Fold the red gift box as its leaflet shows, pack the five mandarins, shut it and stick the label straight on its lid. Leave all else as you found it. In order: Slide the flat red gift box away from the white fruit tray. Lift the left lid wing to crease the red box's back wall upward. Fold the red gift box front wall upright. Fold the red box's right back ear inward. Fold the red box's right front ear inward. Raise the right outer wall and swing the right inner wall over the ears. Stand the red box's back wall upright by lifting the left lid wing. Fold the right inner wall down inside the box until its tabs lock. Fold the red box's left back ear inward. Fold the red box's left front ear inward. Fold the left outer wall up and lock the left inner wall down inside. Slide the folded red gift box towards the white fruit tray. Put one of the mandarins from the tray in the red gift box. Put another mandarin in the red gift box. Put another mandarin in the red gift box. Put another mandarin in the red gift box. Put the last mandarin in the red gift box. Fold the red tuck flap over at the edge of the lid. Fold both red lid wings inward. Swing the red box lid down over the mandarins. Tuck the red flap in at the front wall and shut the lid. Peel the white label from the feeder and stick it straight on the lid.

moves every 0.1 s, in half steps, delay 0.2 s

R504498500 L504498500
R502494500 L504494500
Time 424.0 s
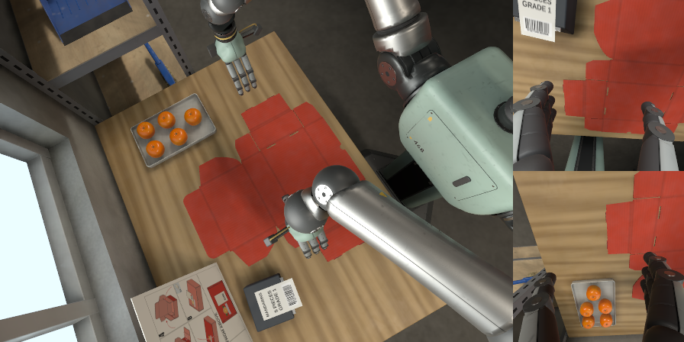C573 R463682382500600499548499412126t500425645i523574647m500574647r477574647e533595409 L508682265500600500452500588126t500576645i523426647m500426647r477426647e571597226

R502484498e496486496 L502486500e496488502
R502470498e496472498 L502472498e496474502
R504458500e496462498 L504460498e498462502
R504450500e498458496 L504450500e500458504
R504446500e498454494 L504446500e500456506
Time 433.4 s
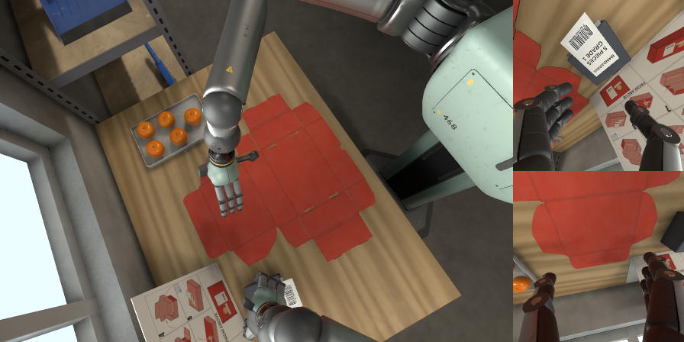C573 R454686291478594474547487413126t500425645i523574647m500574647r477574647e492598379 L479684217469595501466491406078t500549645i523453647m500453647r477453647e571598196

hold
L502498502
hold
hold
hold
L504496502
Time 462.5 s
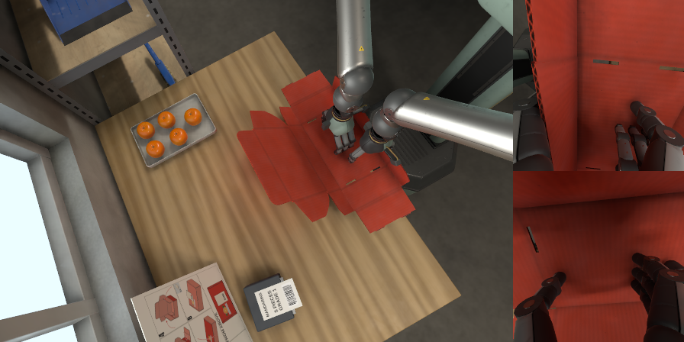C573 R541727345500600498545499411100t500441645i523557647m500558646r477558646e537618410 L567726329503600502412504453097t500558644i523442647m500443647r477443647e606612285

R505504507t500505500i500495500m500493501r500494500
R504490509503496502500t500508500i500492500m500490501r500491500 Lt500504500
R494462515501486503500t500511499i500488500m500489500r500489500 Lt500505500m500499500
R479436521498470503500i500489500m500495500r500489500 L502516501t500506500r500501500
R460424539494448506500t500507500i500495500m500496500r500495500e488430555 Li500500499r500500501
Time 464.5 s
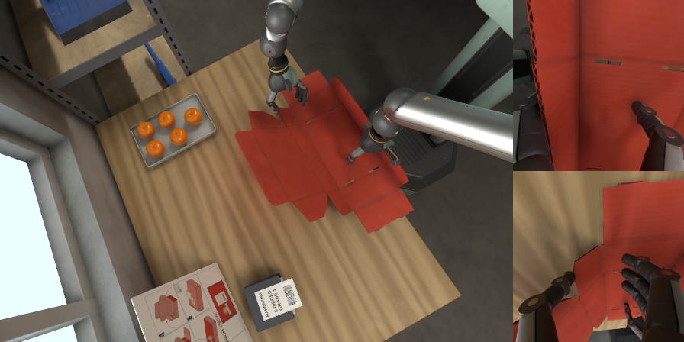C573 R503717369517594471589497545071t500454645i523543647m500543647r477543646e532612444 L566726329502600502412503453100t500559645i523444647m500441647r477443647e606612285

R507502499 Lt500496501m500501500
Rt500505500 Lt500497501r500501500
R506500501 Lt500498500i500499500m500499500
R514500508t500506500 Lt500499500r500499500
R524502514t500507500
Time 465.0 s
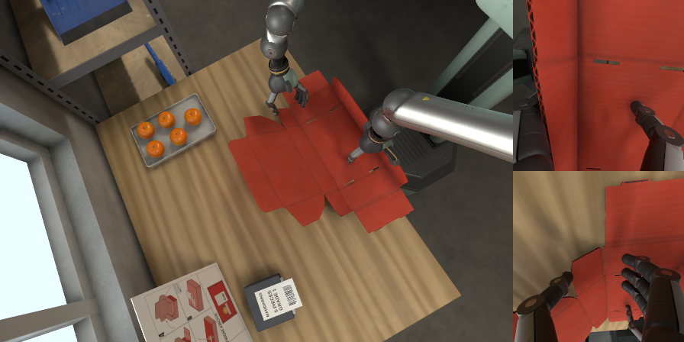C573 R503718369516594471590498544073t500452645i523543647m500543647r477543646e532613444 L566727329502600502412503453098t500559645i523445647m500442647r477445646e606612285

R542502523t500508500 L506516501t500499501
R557498529504500500500t500508500
R570496527509498500500t500509500
R575494521512498502500t500511500
R580494508517498503500t500512500 Lt500501501
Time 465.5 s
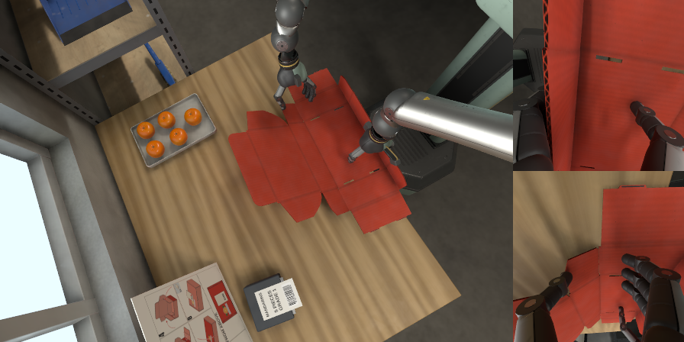C573 R513717375514595473590499544074t500451645i523543647m500543647r477543646e533611454 L566727329502600502412503453098t500557644i523444647m500442647r477443646e607612285

R581494495520496504500t500513500
R577498477524496506500t500515500e495480431
R570502461527496506500t500517500e496480400
R562506450526494503500t500521500 Lm500499500
R537500450521496503500t500510500
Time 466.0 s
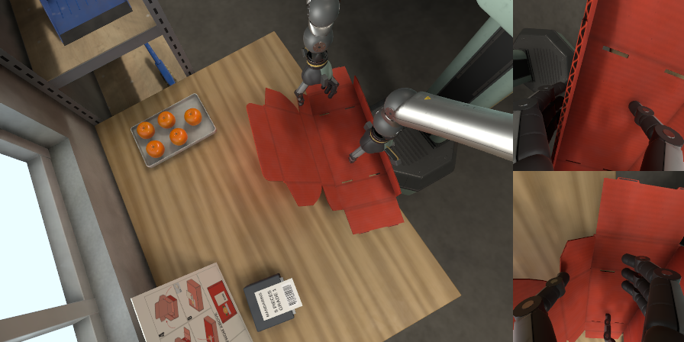C573 R530714372505599489590500543073t500452645i523543647m500543647r477543646e532605444 L566727329502600501412503453096t500556645i523444647m500442647r477442646e607612285

R514478476514498503500t500497500
R500464512510500503500t500492500
R496450553
R496444580
R514456595
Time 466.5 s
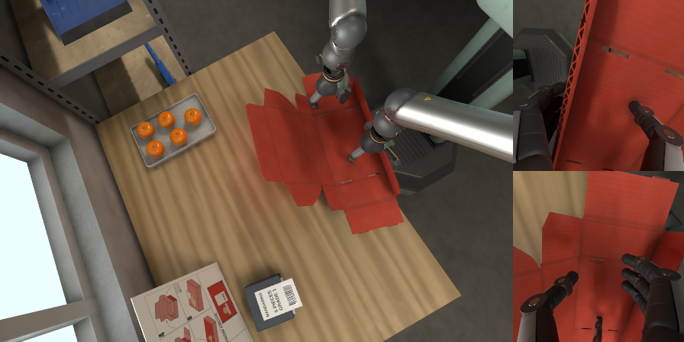C573 R534708371501600502590498544067t500458645i523543647m500543647r477543646e533600435 L566727329502600502412503453097t500556645i523444647m500441647r477442646e606612285

R532474595499498502500e510480597
R542502581e509496574
R542530560499500502500
R524556531499500502500
R499568506e489552496
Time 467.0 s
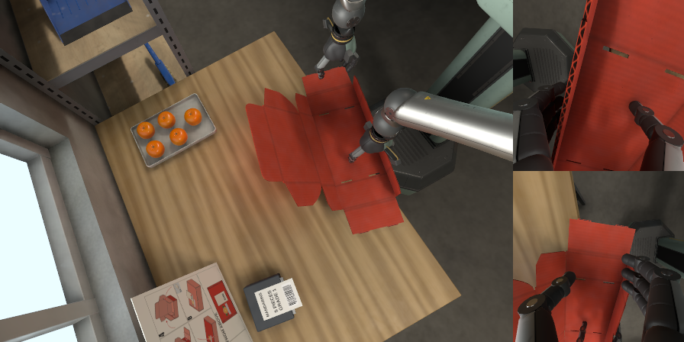C573 R542704394500600500589500545069t500456644i523543647m500543647r477543646e535597458 L566727329502600502412503453097t500556645i523444647m500441647r477442646e606612285

R472556484e488552480
R454538472
R444516460
R444502448
R456496435
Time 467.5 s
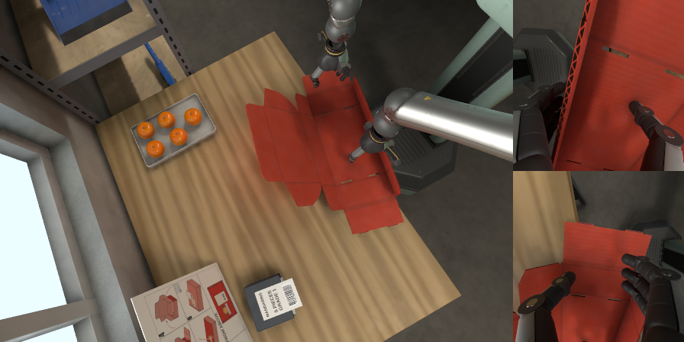C573 R534717390500600500589500545069t500456644i523543647m500543647r477543646e533607453 L566727329502600502412503453097t500556645i523444647m500441647r477442646e607612285

R475496426
R501498425
R522500428
R543500439
R557502456e506500453
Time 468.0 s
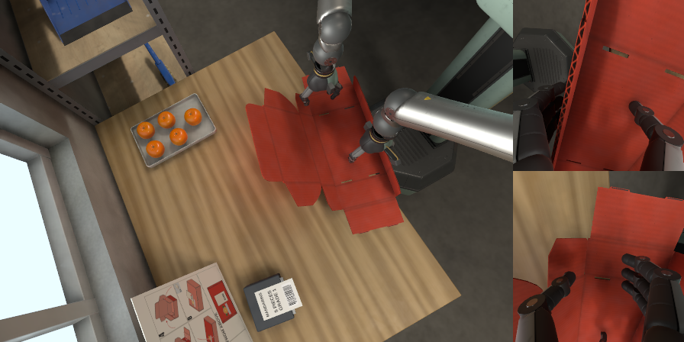C573 R530716371500600500589500545069t500456644i523543647m500543647r477543646e532608435 L566727329502600502412503453097t500556645i523444647m500441647r477442646e607612285

R554502473
R543500485
R526500494
R510502499500500500500
R502500501
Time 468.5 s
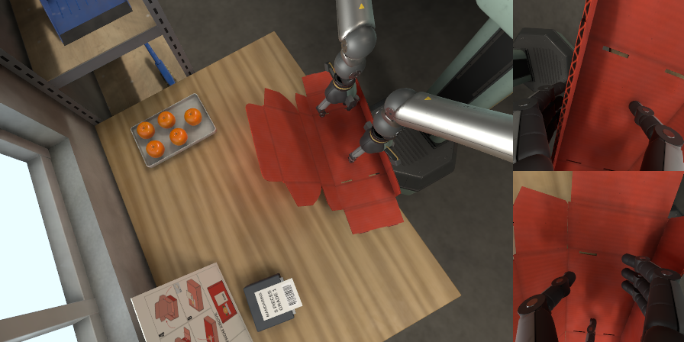C573 R542716364499600500589501545069t500456644i523543647m500543647r477543646e533609427 L566727329502600502412503453097t500556645i523444647m500441647r477442646e607612285

hold
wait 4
R498502499
hold
hold
hold
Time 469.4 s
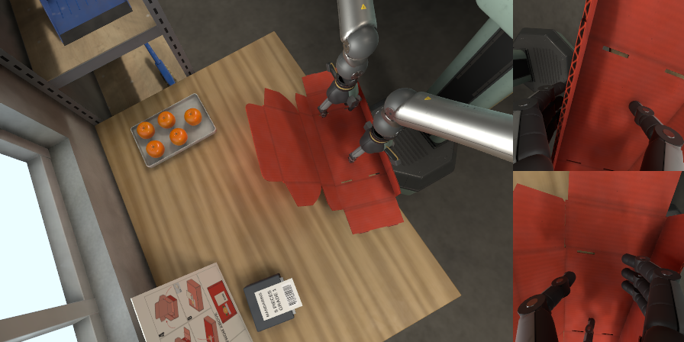C573 R542717364499600500589501545069t500456644i523543647m500543647r477543646e533609427 L566727329502600502412503453097t500556645i523444647m500441647r477442646e607612285

R484496505
R464492515
R443488532
R433484554500502500500
R435480576501506498500
R448480590500512496500t500498500i500501500m500501500r500501500
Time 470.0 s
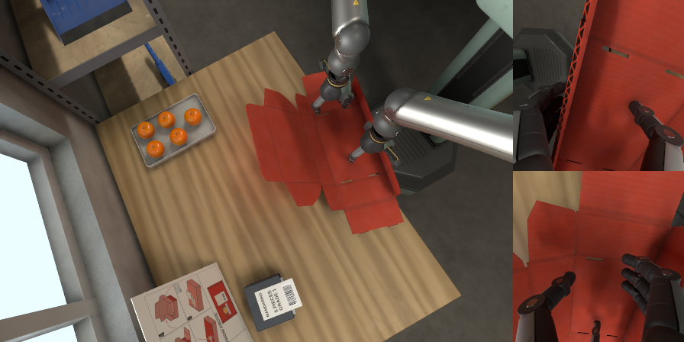C573 R533715369499600500590501545069t500456644i523543647m500543647r477543646e532607436 L566727329502600502412503453097t500556645i523444647m500441647r477442646e607612285

R465488595498530492500t500495500i500505500m500505500r500505500e505494594
R480496594496548486500t500491500i500508500m500508500r500508500
R490504593496560482500t500489500i500511500m500511500r500511500
R496510589498568478500t500488500i500512500m500512500r500511500
R497510588497572476500t500487500i500512500m500512500r500512500
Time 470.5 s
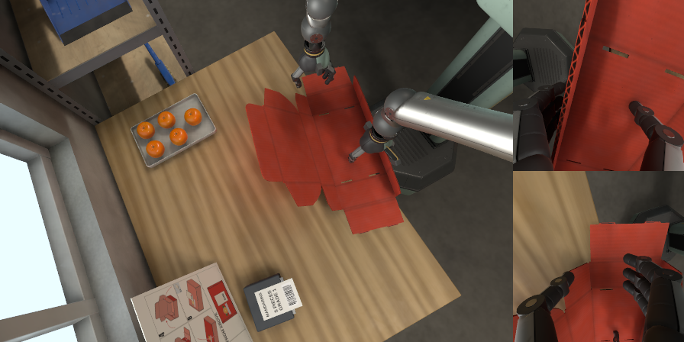C573 R522711393507600497598493518079t500451645i523548647m500548647r477548646e535607462 L566727329502600502412503453097t500556645i523444647m500441647r477442646e606612285

R497508588497574477500t500486500i500512500m500512500r500512500
R501510590497574477500t500486500i500512500m500512500r500512500
R503514584494570478500t500489501i500511500m500512500r500512500e548520591
R511524575488570477500t500492501i500509500m500510500r500510500e557524591
R521534562482568479500t500496501i500506500e568530588
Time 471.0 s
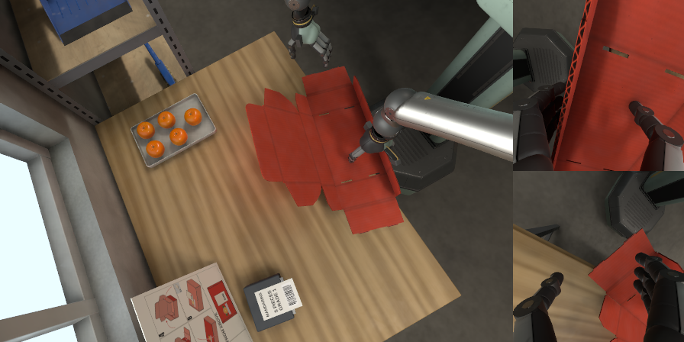C573 R522714418522596483584472453116t500433645i523566647m500566647r477566647e545614489 L566727329502600502412503453097t500556645i523444647m500441647r477442646e607612285

R531548551476568482500t500496500m500502500r500502500
R539556540470566483500t500497499
R542558535469564485500
R539554529471558486500
R530540521478544490500
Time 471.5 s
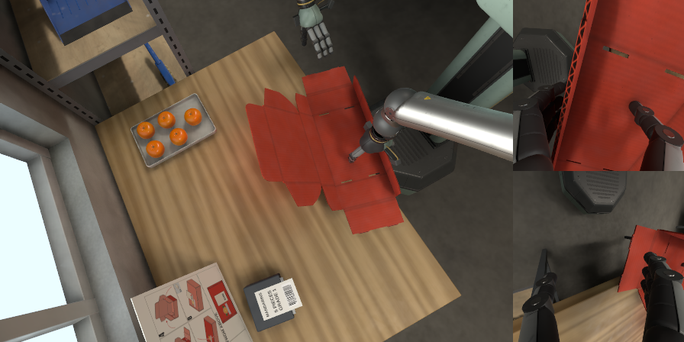C573 R529726432518584449534446423126t500425645i523574647m500574647r477574647e567622511 L566727329502600502412503453097t500556645i523444647m500441647r477442646e607612285

R518526512484530496500
R510514503
R504504500498504499500
hold
hold
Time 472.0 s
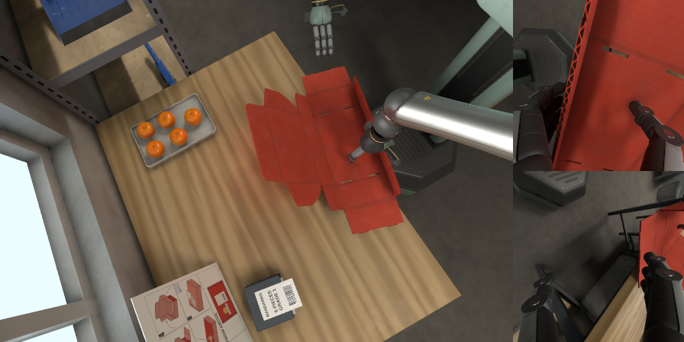C573 R535734436506574433507433426126t500425645i523574647m500574647r477574647e574623516 L566727329502600502412503453097t500556645i523444647m500441647r477442646e607612285

hold
hold
hold
R502500497
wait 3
R519498499503498502500t500504500i500496500m500497500r500497500
R540496497508494502500t500507500i500493500m500493500r500493500
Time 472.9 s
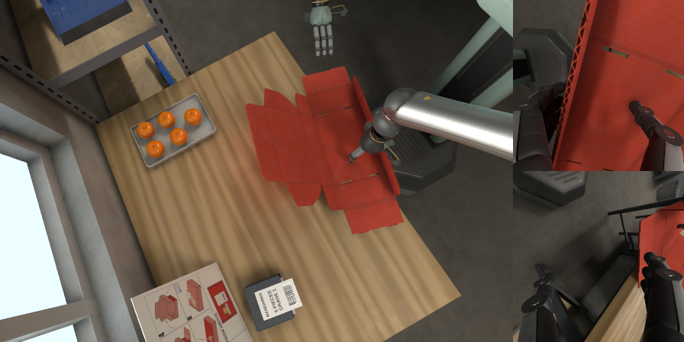C573 R535734436506574433506433426126t500425645i523574647m500574647r477574647e573623516 L566727329502600502412503453097t500556645i523444647m500441647r477442646e607612285

R567494494515492502500t500510500i500490500m500490500r500490500
R591494489520488502500t500511500i500490500m500489500r500489500
R598498477521486503500t500509500i500490500m500490500r500489500
R591504464520486504500t500508500i500490500m500490500r500489500
R572512449519488504500t500506500i500490500m500490500r500489500
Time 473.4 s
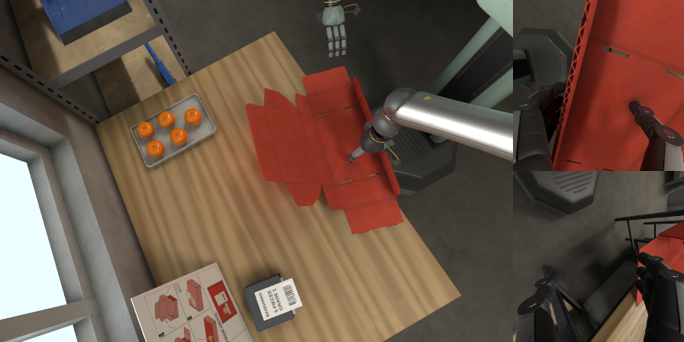C573 R552733435509582443513443419108t500436645i523562647m500562647r477562647e579621519 L566727329502600502412503453097t500556645i523444647m500441647r477442646e607612285

R551516441517492503500t500506500i500490500m500490500r500489500
R521514441512496502500t500506499i500490499m500490499r500489499
R496512450510496503500t500507499i500491499m500491499r500496499
R473506467506496501500t500508500i500497500m500496500r500496500
R460502482503494499500t500509500i500497500m500497500r500498500 L500516500
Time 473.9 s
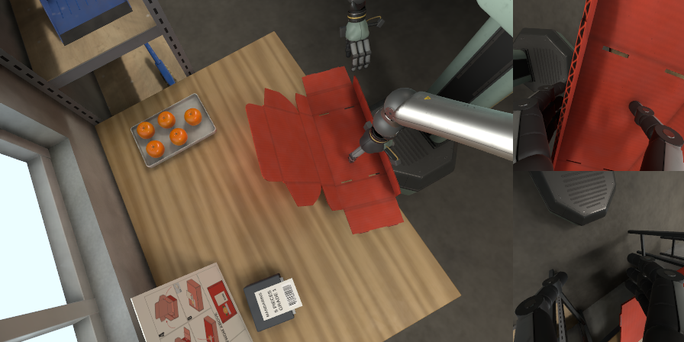C573 R565736421510590457522456413085t500445645i523548647m500547647r477546646e565626509 L566727329502600502412503453097t500556645i523444647m500441647r477442646e606612285

R450500491500490500500t500501500i500497500m500497500r500496500
R445500497500488500500t500511500i500490500m500491500r500491500 L501516498
R445498497500486500500t500523498i500485499m500486499r500486499 L502516497
R445498497500486500500t500528496i500485499m500486499r500485499 L503514495
R446498495500486500500t500498500i500506500m500506500r500505500e471496470 L505514496
